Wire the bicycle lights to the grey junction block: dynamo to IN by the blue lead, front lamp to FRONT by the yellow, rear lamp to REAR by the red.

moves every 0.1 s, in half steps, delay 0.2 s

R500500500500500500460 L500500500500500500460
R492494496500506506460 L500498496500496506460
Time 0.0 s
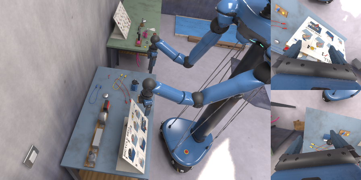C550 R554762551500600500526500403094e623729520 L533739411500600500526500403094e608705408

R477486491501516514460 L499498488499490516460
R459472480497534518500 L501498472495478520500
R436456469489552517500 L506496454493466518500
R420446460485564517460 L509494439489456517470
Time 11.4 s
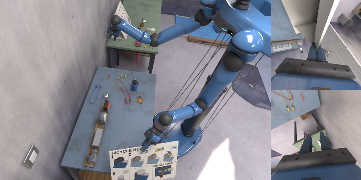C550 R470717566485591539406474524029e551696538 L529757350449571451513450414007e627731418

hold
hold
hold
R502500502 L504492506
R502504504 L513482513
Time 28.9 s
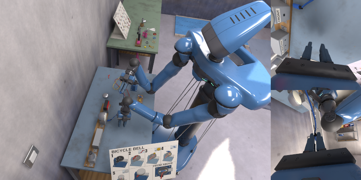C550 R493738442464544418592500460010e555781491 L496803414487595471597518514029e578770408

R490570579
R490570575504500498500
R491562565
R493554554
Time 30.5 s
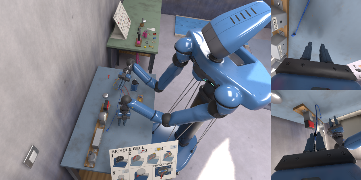C550 R488774480465549420592500460010e573787501 L497805416489595471598516514029e577769409

hold
hold
hold
hold
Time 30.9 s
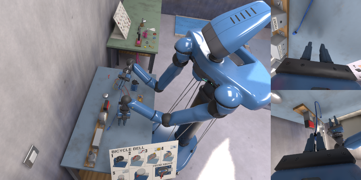C550 R488774480465549420592500460010e573787501 L497805416489595471598516514029e577769409

hold
hold
hold
hold
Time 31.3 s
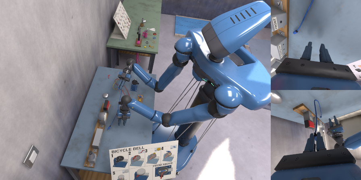C550 R488774480465549420592500460010e573787501 L497805416489595471598516514029e577769409

hold
hold
hold
hold
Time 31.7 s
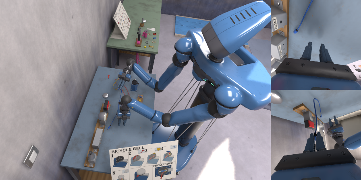C550 R488774480465549420592500460010e573787501 L497805416489595471598516514029e577769409

hold
hold
hold
hold
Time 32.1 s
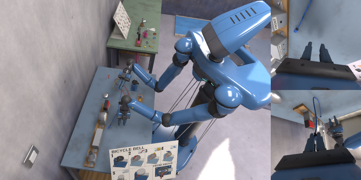C550 R488774480465549420592500460010e573787501 L497805416489595471598516514029e577769409

hold
hold
hold
hold
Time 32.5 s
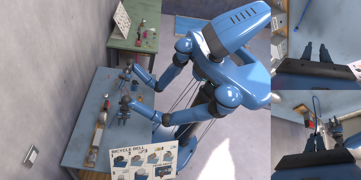C550 R488774480465549420592500460010e573787501 L497805416489595471598516514029e577769409

hold
hold
hold
hold
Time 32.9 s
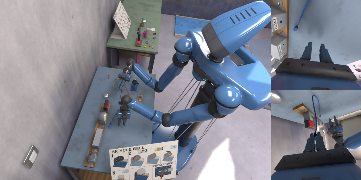C550 R488774480465549420592500460010e573787501 L497805416489595471598516514029e577769409

hold
hold
hold
hold
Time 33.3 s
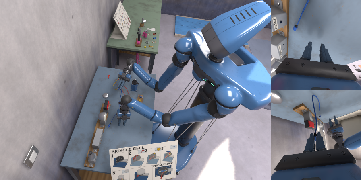C550 R488774480465549420592500460010e573787501 L497805416489595471598516514029e577769409

hold
hold
hold
hold
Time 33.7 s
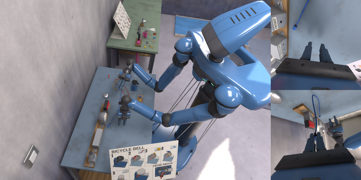C550 R488774480465549420592500460010e573787501 L497805416489595471598516514029e577769409

hold
hold
hold
hold
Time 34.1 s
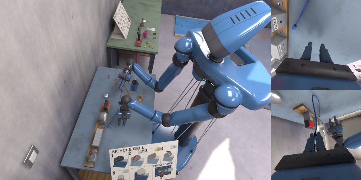C550 R488774480465549420592500460010e573787501 L497805416489595471598516514029e577769409

hold
hold
hold
hold
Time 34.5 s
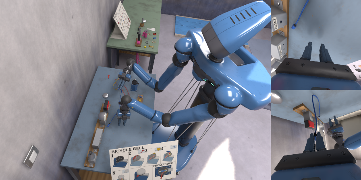C550 R488774480465549420592500460010e573787501 L497805416489595471598516514029e577769409

hold
hold
hold
hold
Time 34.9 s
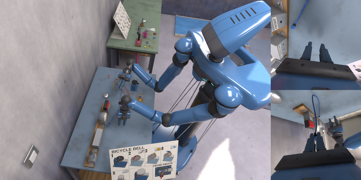C550 R488774480465549420592500460010e573787501 L497805416489595471598516514029e577769409

hold
hold
R512492491498498500500 L497496490500504498500
R527484483496496502500 L495494478498512498500
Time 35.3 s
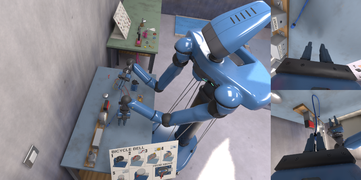C550 R488774480465549420592500460010e573787501 L497805416489595471598516514029e577769409

R553472471492492504500 L492490460498524498500
R572462458486488505500 L489488445496532498500
R582456452484486505500 L487484437496536498500
R585452449482486505500 L487484441496536498500
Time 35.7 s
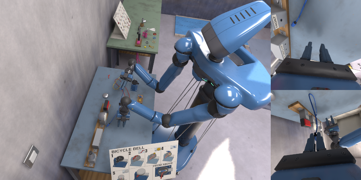C550 R497770475467544416593501464010e579789498 L495803410487595471599514500029e577770405

R579446446482484505500 L490490458496530498500
R571440442480480505500 L493494480496522498500
R559434439478478505500 L494498506496516498500
R549428435478478503500 L495502524498512498500
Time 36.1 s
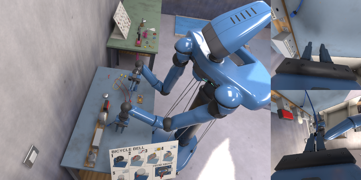C550 R512760465474534410596500472010e587790495 L493801399481594472597513478029e578771401

R541430438478478503500 L496504534498512496500
R533436444480480503500 L498504536498512496500
R522456463488486501500 L498504534498510498500
R509482483 L498504534498510498500
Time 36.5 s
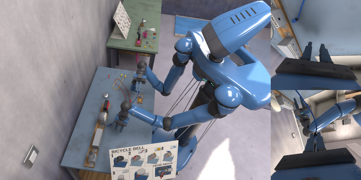C550 R524745451488518402599500488010e587790494 L492801403480594473594510467029e577770403

R495514510506504500500 L498502534498512496500
R484544533514512499500 L498502534498512496500
R475566549522518497500 L498504536498510498500
R469578558528522497500 L500504534498510498500
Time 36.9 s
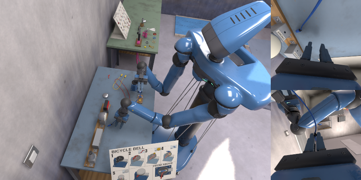C550 R526741447493515401600500493010e585790494 L491802411480594472591507459029e577769407

R467582562530524494500 L498504534500512496500
R467584562530524492500 L498504534500512496500
R469582560528522493500 L498502534498510498500
R471574558526520493500 L498504534498510498500
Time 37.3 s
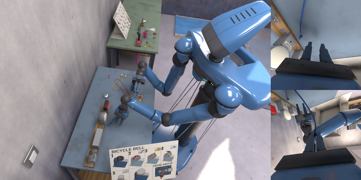C550 R520758459478533408597500477010e590790494 L491803419480594473587504451029e576768410

R478556543520516493500 L498504534498510498500
R487536527514512495500 L498504534498510498500
R495518512 L497502528498510498500
L499502522498508498500
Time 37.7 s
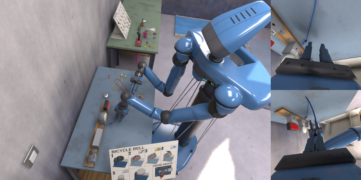C550 R513774471468550420593500463010e592790493 L490804426480594473583502444029e575766414

R500498500 L501500512
hold
hold
hold
